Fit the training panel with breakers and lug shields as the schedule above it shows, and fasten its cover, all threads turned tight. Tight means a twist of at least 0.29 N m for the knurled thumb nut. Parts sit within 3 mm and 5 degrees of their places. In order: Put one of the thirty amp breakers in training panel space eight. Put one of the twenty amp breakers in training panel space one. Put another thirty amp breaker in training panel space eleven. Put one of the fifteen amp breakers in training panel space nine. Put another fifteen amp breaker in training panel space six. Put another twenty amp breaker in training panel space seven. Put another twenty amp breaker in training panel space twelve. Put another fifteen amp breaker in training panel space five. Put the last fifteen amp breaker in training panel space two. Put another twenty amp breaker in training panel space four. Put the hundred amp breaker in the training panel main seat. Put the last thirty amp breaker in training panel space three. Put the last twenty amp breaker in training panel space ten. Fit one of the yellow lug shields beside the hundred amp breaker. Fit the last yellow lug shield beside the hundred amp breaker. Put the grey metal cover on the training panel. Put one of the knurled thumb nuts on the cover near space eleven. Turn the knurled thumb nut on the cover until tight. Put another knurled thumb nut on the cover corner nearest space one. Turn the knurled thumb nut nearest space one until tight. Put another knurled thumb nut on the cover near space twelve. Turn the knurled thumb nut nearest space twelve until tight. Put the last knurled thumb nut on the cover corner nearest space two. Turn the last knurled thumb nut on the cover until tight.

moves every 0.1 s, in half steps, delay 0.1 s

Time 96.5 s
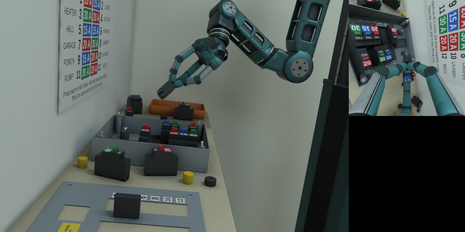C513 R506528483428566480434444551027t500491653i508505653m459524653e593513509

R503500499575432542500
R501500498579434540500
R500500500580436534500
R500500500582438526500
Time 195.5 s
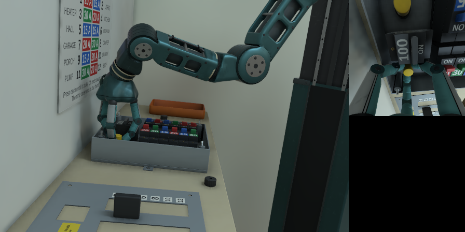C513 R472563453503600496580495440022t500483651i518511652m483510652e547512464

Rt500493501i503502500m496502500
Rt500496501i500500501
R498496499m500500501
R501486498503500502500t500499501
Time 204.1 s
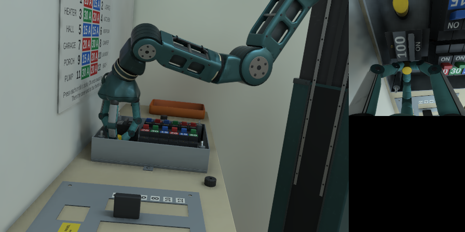C513 R472562452500600500580500440015t500484651i514508651m486508652e548512463

Rt500528482i465480471m537479468
Rt500529480i464480468m538478465
R500492500
R500490500i464480469
hold
R500488500
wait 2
Rt500522487i471484479m531482476
Rt500508496i489494494m512493494
Rt500499500i501500500m499500500
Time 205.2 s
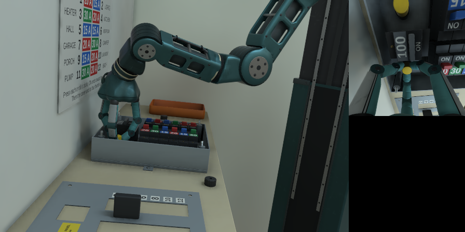C513 R472561452500600500580500440016t500484651i514508652m486508653e548512463

Rt500499500
Rt500499499i501500499m499501499
Rt500498500i500500499m498501500
R503504499t500495500i503502499m494503499
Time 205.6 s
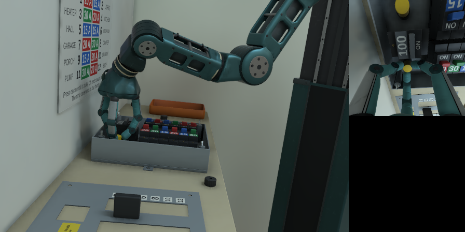C513 R472560452499600500580501440021t500482651i517510652m484509653e548512463

Rt500495501i505503500m495503500
Rt500496501
Rt500497501i502501501
hold
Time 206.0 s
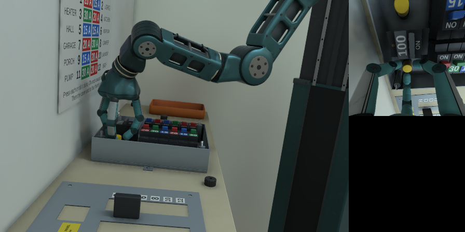C513 R472560452500600500580500440032t500477652i521512652m479512652e548512463

hold
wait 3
R500502500
hold
hold
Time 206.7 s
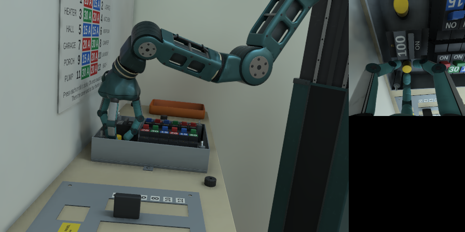C513 R472561452500600500580500440032t500476652i521512653m479512652e548512463

R500500500
hold
R500496500
R500476500
R502454497
R504442477
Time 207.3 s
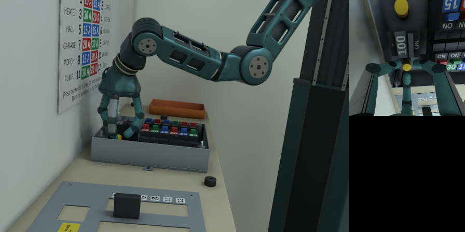C513 R472556452500600500580500439032t500476652i521512653m479512652e548512463

R510446452500498500500
R516466426501496498500
R521488406501496498500
R523500395500496500500
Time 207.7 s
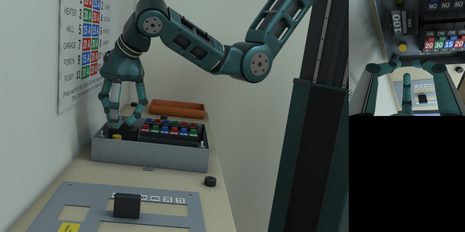C513 R476548437500600500581500441032t500476652i521512653m479512652e546509455

R522502397500494500500
R522500397
R522498397498496499500
R522500397498494499500
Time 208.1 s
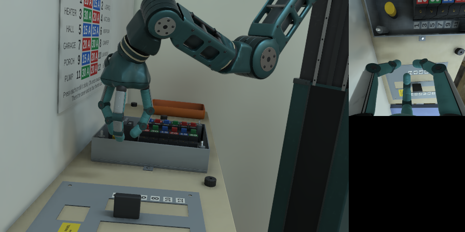C513 R480548415500600501583500444032t500476652i521512653m479512652e546505444

R523500399
R524500398500496500500
R521502398500494500500
R519514406
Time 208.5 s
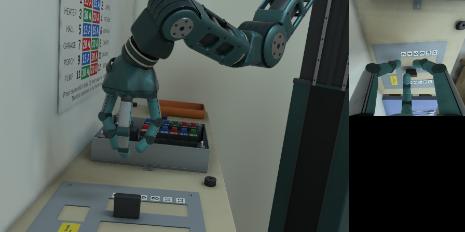C513 R485549392500600501585501447032t500476652i521512653m479512653e545496431

R518528420497496501500
R511536453497496501500
R504536486
R500526500
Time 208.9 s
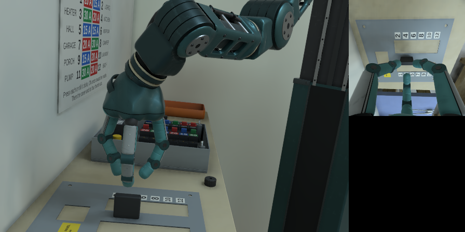C513 R488555381500600500586500449032t500476652i521512653m479512653e544489423

R499512502500498500500
hold
hold
R500516500
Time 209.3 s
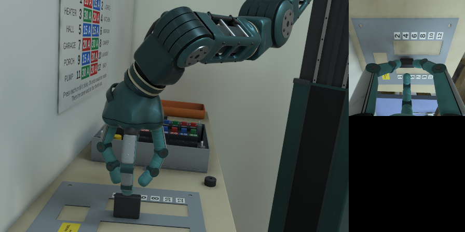C513 R488557381500600500587500450032t500476652i521512653m479512653e544489423

R500532500
R499536502
R498532499
R500520500
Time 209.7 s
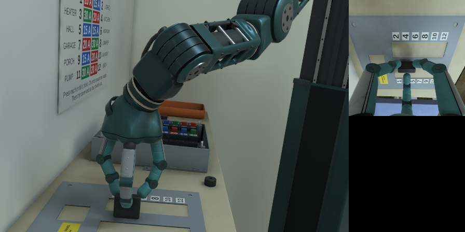C513 R488564381500600501587500450032t500476652i521512653m479512653e542484421

hold
hold
hold
Rt500503500i498499500m503499500
Rt500505500i496497500m504497500
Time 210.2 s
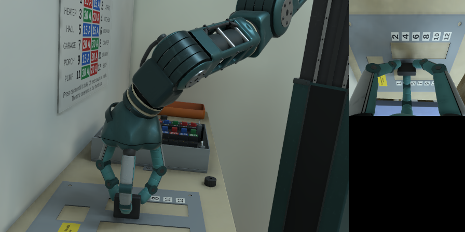C513 R488565381500600500587500450031t500476652i520512653m479512653e542484420

Rt500505500
Rt500505500i495497500m505497500
Rt500505500i495497500m505497500
Rt500505500i495497500m501500500
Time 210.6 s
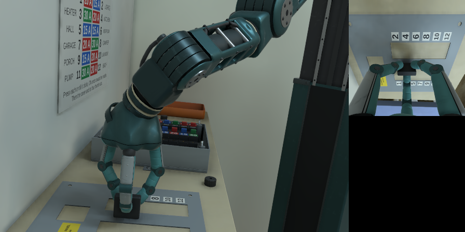C513 R488565381500600500587500450019t500483653i515509653m484509653e542484420

Rt500501500i495497500
Rt500499500i495497500
Ri494497499
Ri494496499
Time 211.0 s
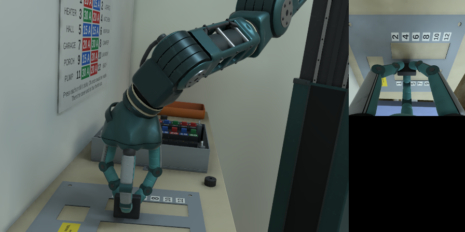C513 R488565381500600501587500450017t500483653i511507654m482510653e542484420

Ri493496499
Rt500502499i496498498m503498499
Rt500514494i482490488m518489490
Rt500525485i469482473m532481477
Rt500529480i463478462m540477465
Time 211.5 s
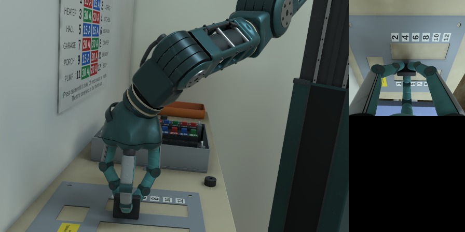C513 R488565381500600501587500450009t500490650i507504652m483510653e542484420

Rt500523483i466480464
R500496500i466481465
R500478500m540477466
R499454502
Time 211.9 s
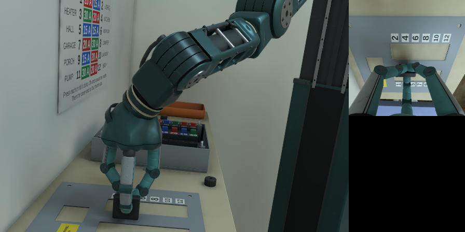C513 R488564381500600501587500450005t500494648i505503651m483510653e543486421

R499430513
R501416529
R505422547
R504432560
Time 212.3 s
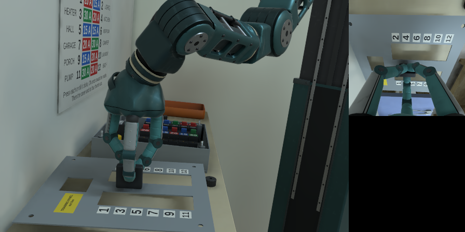C513 R488549387500600500587500450005t500494648i505503651m483510653e546495428

R501452557
R501468538
R499482521
R500490507
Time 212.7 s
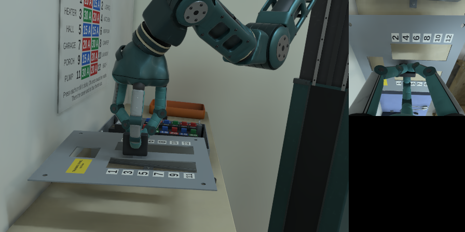C513 R488542396500600500587500450005t500494648i505503651m483510653e547500434

hold
hold
hold
R504496525496502502500
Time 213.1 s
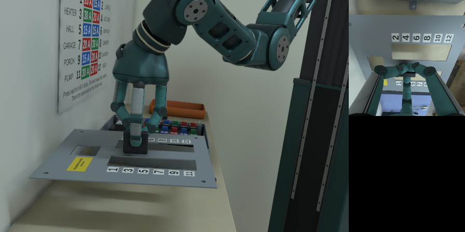C513 R488542396500600501587500450005t500494648i505503651m483510653e547500434

R507498551495504504500
R510502578495506504500
R511500595495506504500
R513498603
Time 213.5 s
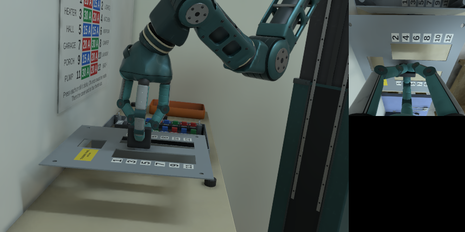C513 R490543411497600497585501447005t500494648i505503651m483510653e552509445

R513496603499500502500
R511496602
R511496602
R512496600
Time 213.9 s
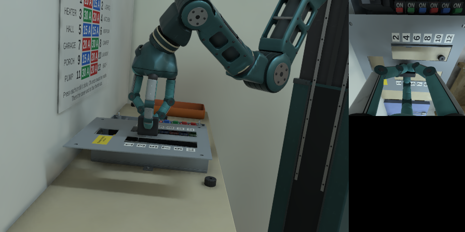C513 R492543433497600497585501447005t500494648i505503651m483510653e558516458

R513496603
R513496603
R512496600
R512498593
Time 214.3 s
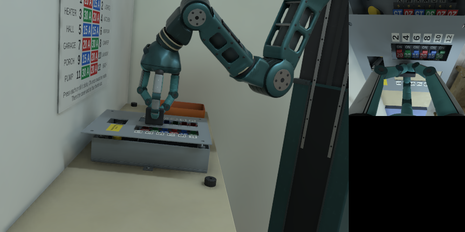C513 R495543455497600496585501447005t500494648i505503651m483510653e565519468

R512500582
R507508551
R504514521
R501512505
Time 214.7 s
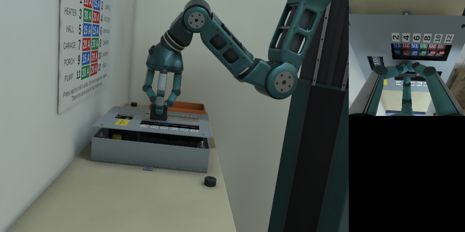C513 R497545468497600497585501447005t500494648i505503651m483510653e569521472

R500504500t500520485
hold
hold
hold
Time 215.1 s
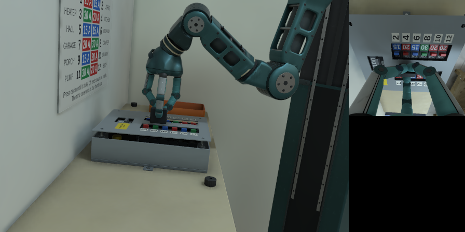C513 R497546468497600497585501447005t500494647i505503651m483510653e570521472

R500498500501500503500
R501502498500500504500
R503506499
R502510501
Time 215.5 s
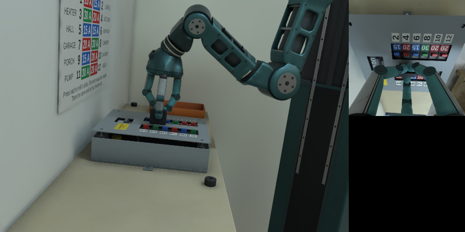C513 R497548467495600497585502447005t500494647i505503651m483510653e571521473

R500514500
R500516500
R500510500
R503502499
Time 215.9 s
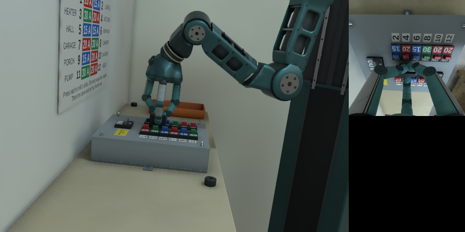C513 R496551467495600497585502447005t500494647i505503651m483510653e573521473

hold
hold
R502506501t500520486i467481467
Rt500512492i476486478m531482477
Rt500495501i498499495m513493493
